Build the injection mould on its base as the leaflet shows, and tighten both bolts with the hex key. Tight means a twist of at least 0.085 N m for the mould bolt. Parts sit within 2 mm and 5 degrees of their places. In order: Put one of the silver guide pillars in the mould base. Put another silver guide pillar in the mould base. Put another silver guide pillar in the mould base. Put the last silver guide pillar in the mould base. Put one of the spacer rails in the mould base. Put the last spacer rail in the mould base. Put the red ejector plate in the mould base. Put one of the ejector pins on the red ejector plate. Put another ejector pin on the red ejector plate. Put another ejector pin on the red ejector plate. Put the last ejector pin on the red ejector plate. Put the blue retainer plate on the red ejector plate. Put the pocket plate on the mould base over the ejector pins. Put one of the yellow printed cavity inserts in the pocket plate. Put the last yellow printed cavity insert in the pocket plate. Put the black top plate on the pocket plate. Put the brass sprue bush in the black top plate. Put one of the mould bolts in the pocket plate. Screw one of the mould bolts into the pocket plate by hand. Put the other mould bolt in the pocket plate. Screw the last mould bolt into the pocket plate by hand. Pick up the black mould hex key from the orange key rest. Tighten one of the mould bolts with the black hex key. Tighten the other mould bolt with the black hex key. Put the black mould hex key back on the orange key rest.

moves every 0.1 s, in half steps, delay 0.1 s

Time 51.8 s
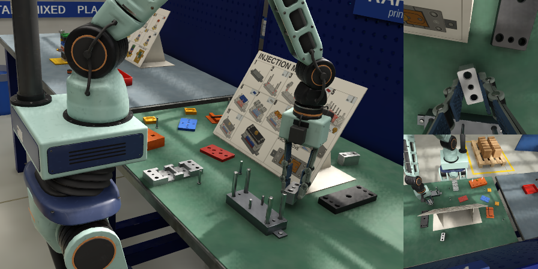C523 R564625476500600499581499442027e506485471

R471406449500526502500
R460430429500532502500
R452460416500536502500
R454490415500534500500
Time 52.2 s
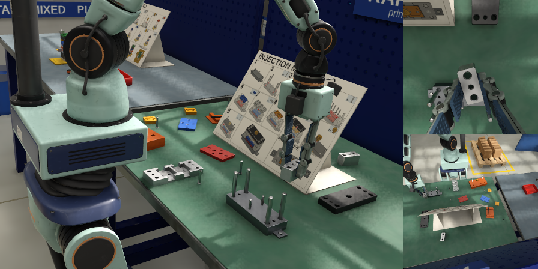C523 R556607463500600500567500426027e492476467

R460510429500526500500
R474518455500516502500
R489516479498508502500
R497508494
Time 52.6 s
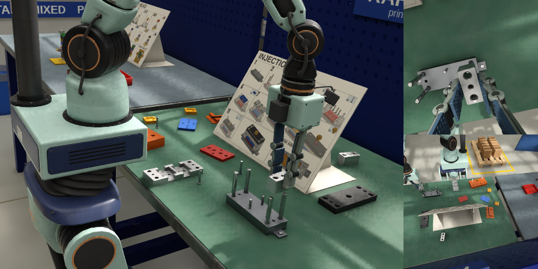C523 R549609450500600500553501415027e490476464

R500502500
hold
hold
R500500500
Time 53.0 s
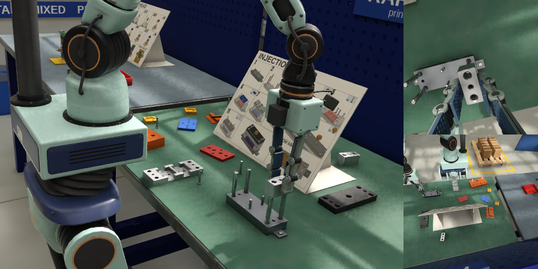C523 R549610450499600500553500415027e491476464

R500504500
R500508498
R500508500
R500510500
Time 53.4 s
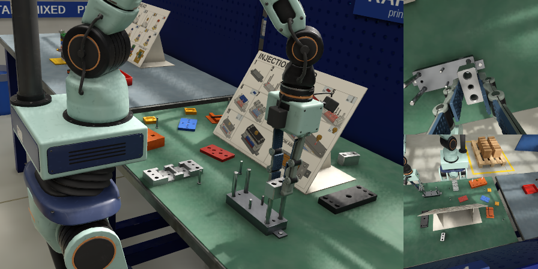C523 R549611450499600500553500415027e492476464

R500510500
R500510500
R500510500
R500512500
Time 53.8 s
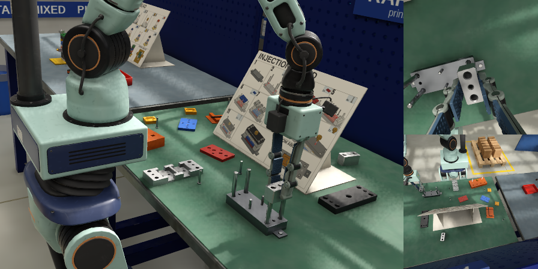C523 R549614450499600500553500415027e493477463

R500510500
R500510500
R500510500
R500510500
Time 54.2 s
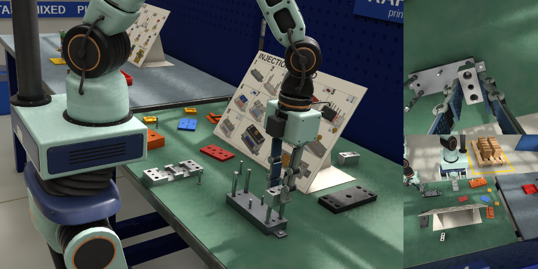C523 R549616450499600500553500415027e495478463

R498510500
R498512500
R500510500
R500510500
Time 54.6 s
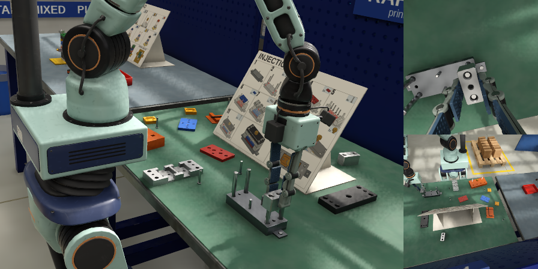C523 R549619450499600500553500415027e497480463

R500510500
R500512500
R500510500
R500510500
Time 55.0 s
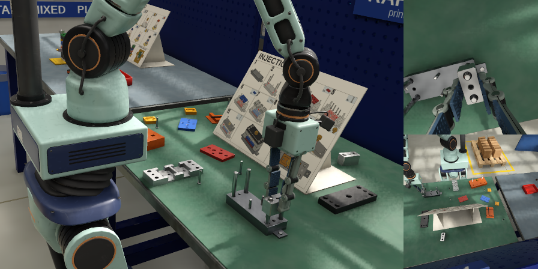C523 R549621450499600500553500415027e498481462

R500510500
R500510500
R500510500
R500510500
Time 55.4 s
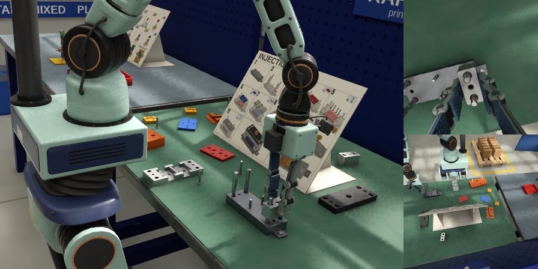C523 R549624450499600500553500415027e500482462

R500510500
R500510500
R500510500
R500512500
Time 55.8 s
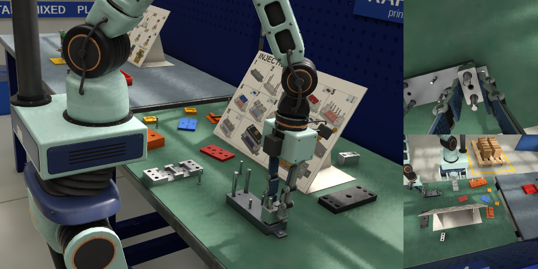C523 R549626450499600500553500415027e502483461

R500512500
R500508500
hold
hold
R500504500500500500510
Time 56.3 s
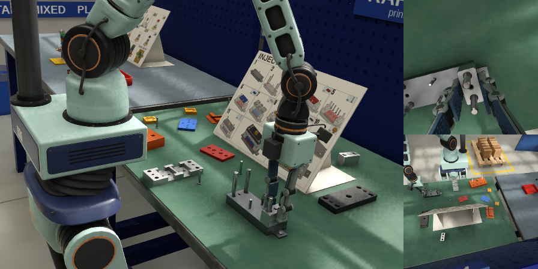C523 R549627450499600500553500415027e503484461

R500502500
hold
hold
hold
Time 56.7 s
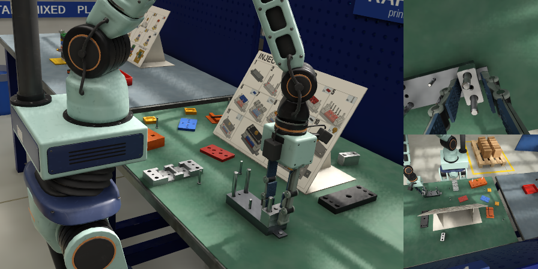C523 R549628450499600500553500415037e503484461

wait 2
R500490500
R500480500
R500460500
R500444502
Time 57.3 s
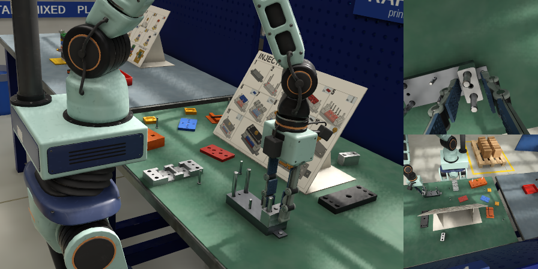C523 R549624450499600500553500415038e499482462

R506434511500498500500
R514434528500492500500
R529454555500484500500
R542480577500478500535
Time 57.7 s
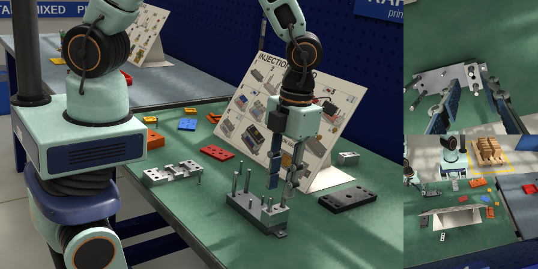C523 R551610454500600499557500418037e492476466

R546508587500476502500
R541524583502476500500
R530528563502482500500
R519522536500490500500
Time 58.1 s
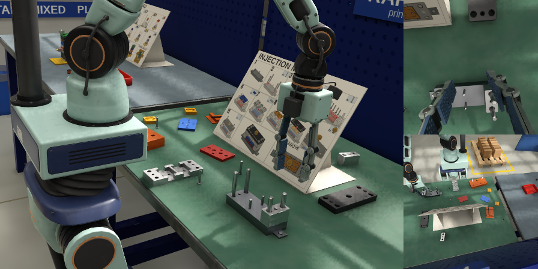C523 R560612472499600500570500429070e500481471

R508512515
R503504504502498498500
R500500500
hold
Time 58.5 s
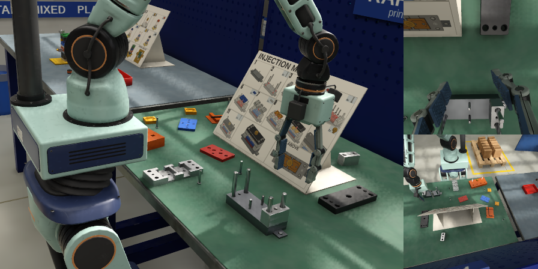C523 R562615475500600500572500431073e501482472

hold
B502495500
B505487501
B509479502
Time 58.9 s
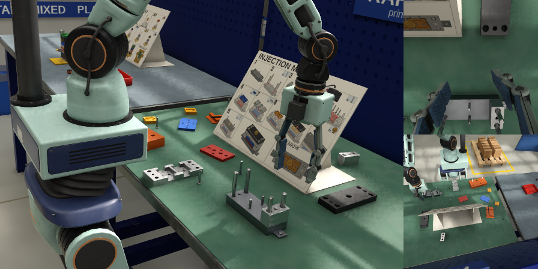C523 R563614475500600500572500431073e503481470

B511474502
B510474502
B508477502
B506485502
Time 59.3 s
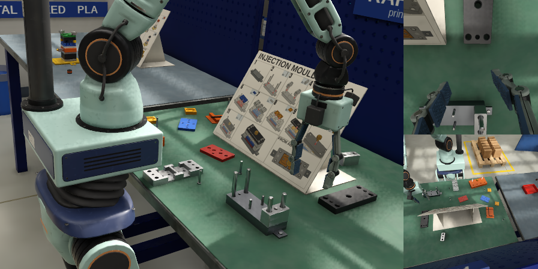C523 R573615468500600500573500432073e513482464

hold
hold
hold
hold
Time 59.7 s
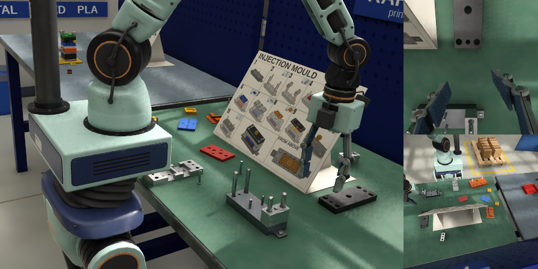C523 R575615467500600500573500432073e514482463

hold
hold
R508492485500506500500
R520482465500516500500
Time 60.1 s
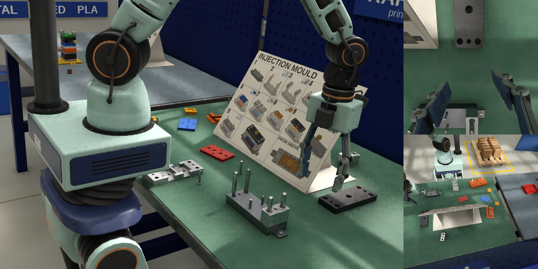C523 R575614467500600500573500431072e514482463

R534470437500528500500
R550458417500540500500
R564454423500546500500
R578458451500548500500
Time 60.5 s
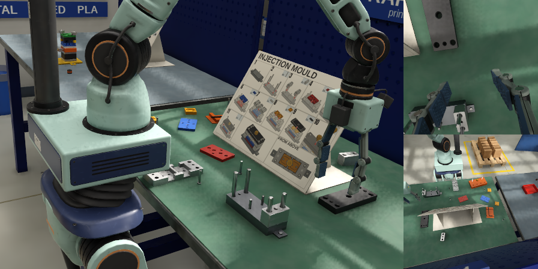C523 R584607452500600500554500416073e516483458

R594466496500548500500
R605470534498548500500
R612474556498548500500
R613476562500546498500
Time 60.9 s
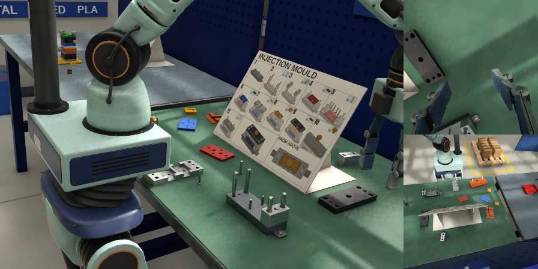C523 R605599453499600500520501402073e528494463

R607478559500544498500
R601478559500544498500
R578488572500546498500
R552502590500546498500
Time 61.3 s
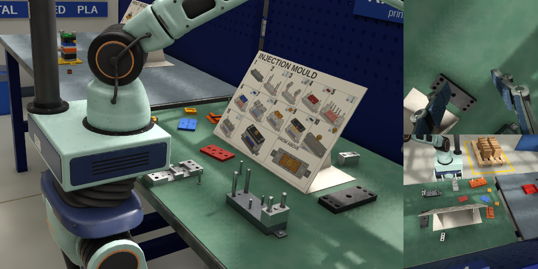C523 R627594466499600500486500401072e542513470

R525514610500548498500
R500526621500548498500
R487530627500548498500
R485528629500548498500
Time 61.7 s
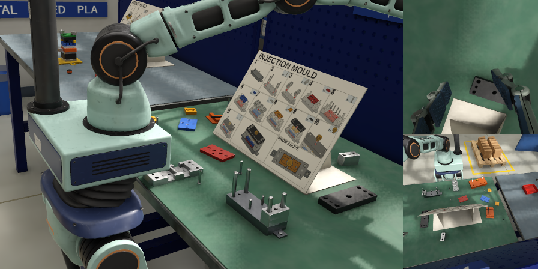C523 R631598491499600500451500413073e544520484

R485530627500548498500
R485532629500550500500
R480536624500550500500
R475546614500548500500
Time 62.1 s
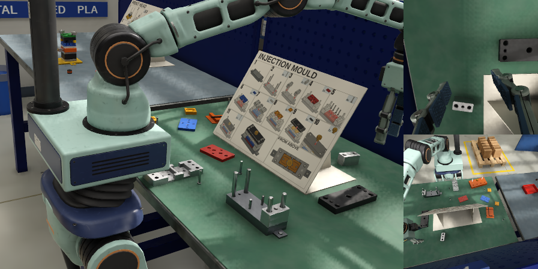C523 R627605519500600500423499436072e543528499

R466556593502542498500
R463568568502534500500
R471556538502524500500
R484540516500512500500
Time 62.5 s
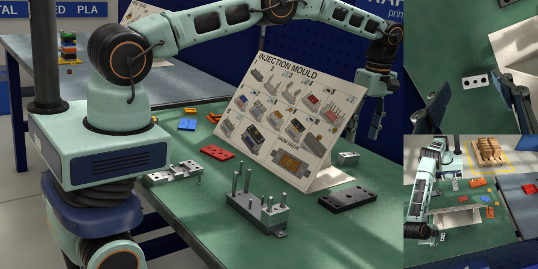C523 R620618538500600500408499462072e539530508

R495518505
hold
hold
R498510502
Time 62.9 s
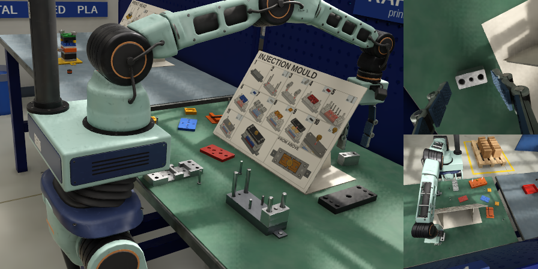C523 R619622539500600500407500464073e539531509

R497522506502500500500
R497536506
R499544504
R500538502
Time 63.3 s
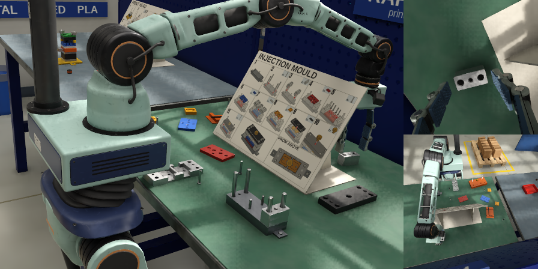C523 R618627540500600500407500465072e540534509

R500526500
R500512500
R502504500
hold
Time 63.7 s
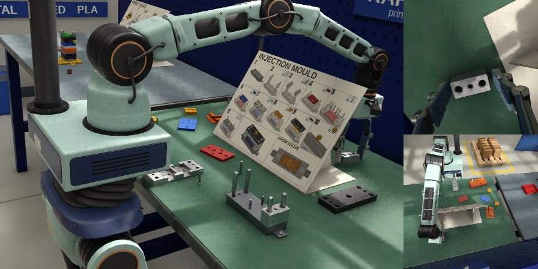C523 R618632540500600501407500464073e540536510

R500500500500500500460
R500500500500500500460
R500500500500500500460
R500500500500500500460
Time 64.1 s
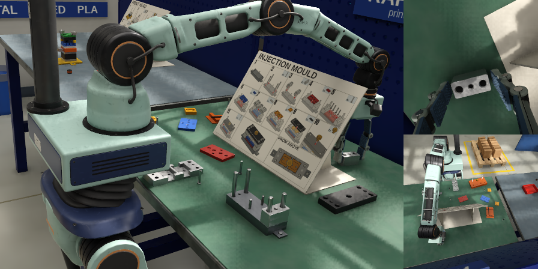C523 R619632540500600501407500464060e540536510

R500500500500500500490
R500500500500500500490
R500500500500500500490
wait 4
R500490500
R502478498
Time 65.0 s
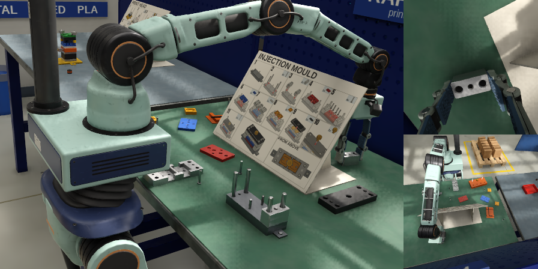C523 R618632540500600501407500464057e540536510

R509452489500498500500
R515426478
R524408465500496500500
R530400452500496500500
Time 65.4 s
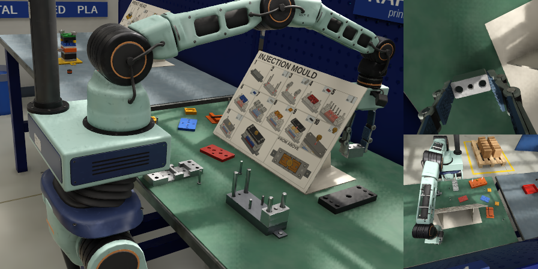C523 R621620537500600501407500463057e540530506

R530406436500496500500
R526418424500494500500
R522430408500494500500
R517442399500494500500
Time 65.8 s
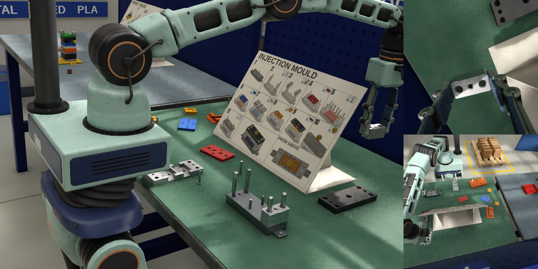C523 R627600522500600501409501459057e542524497

R508450396498494500500
R495458400498494500500
R465474420
R437488436498496500500
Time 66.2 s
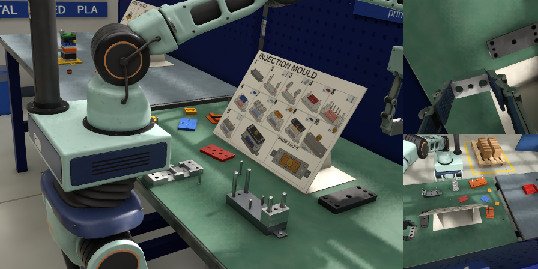C523 R627591500501600501410501456057e538510487

R408498448498494500500
R395504451500494502500
R392518450500494502500
R402532444499494504500
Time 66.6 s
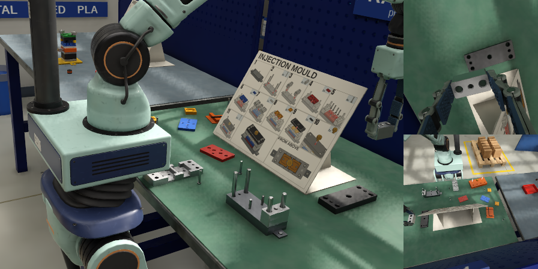C523 R607591488502600501412502452057e522489483

R424554442499494504500
R445574437
R459584437500496502500
R466586440500494502500
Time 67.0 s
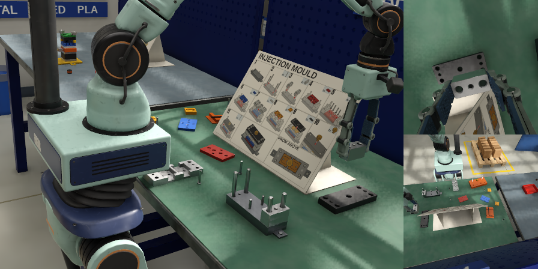C523 R592604475500600501414501449057e519486478

R476566453498496500500
R484542470
R492518485
R497506494
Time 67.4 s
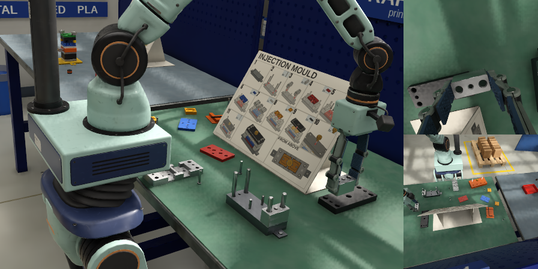C523 R587617466500600500415500447057e523488476

hold
hold
hold
B497503500
B492510500
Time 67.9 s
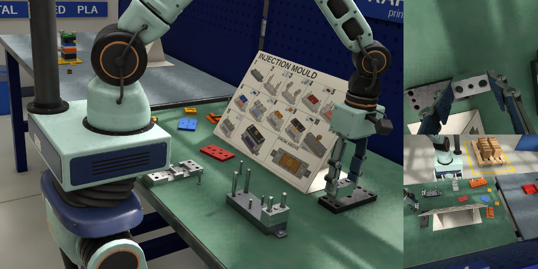C523 R587617466500600500415500447057e522489476

B486518500
B480525499
B476529499
B475530499
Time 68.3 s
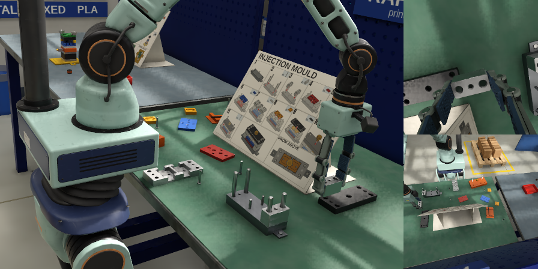C523 R577617469500600500415500447057e510489480

B476530500
B478528500
B482523500
B487516499
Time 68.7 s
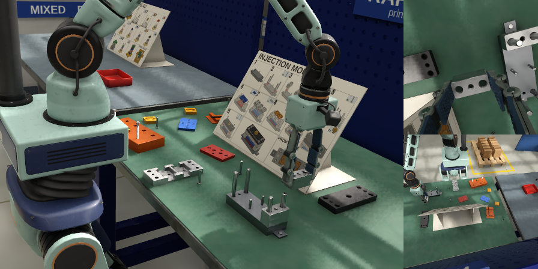C523 R561617474500600500415500447057e495489485

B493508499
hold
hold
hold
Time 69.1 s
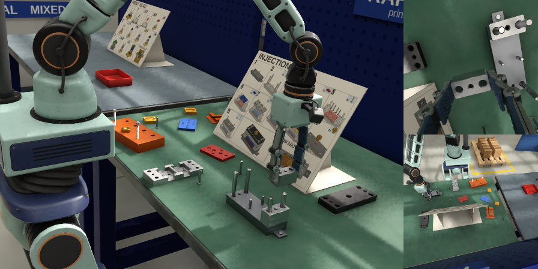C523 R557617475500600500415500447057e493489485

hold
R498496500
R488484500
R474466499
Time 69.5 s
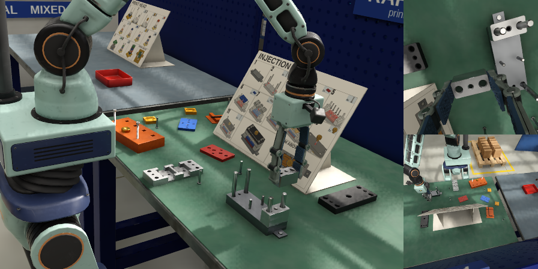C523 R557617475500600500415500447057e492487485

R444450501
R418448503
R406470502
R411498502
